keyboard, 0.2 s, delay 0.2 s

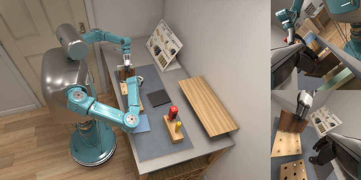R 20 1072 904, -2 99 10, 50 -8 86, 29, tips 15 25 124, 21 69 126, 4 69 126. L -67 1066 1072, 0 100 0, -20 0 98, 11, tips 15 -34 124, 22 -59 125, 4 -60 125. Base. Camera 1219, 0 78 63, 100 0 0

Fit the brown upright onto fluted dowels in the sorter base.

L> a1 s1 x11
